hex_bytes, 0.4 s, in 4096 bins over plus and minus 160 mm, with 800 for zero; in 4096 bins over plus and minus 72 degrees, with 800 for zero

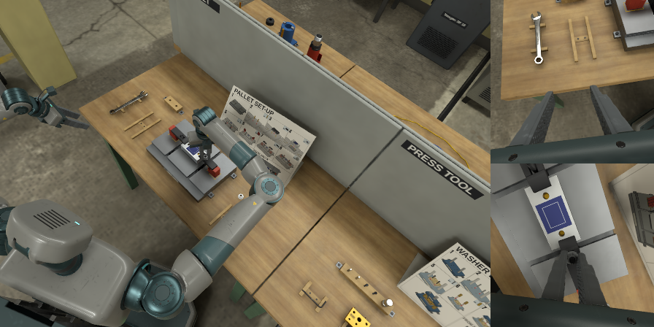R -55 1123 678, 0 100 1, 96 0 27, 16. L -571 1059 775, 38 85 37, 71 0 -71, 60. Base. Camera 1239, 9 86 50, 99 -10 0

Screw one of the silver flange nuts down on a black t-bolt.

7FF7FA8028017FDD44FF8800800800800800800887800800800
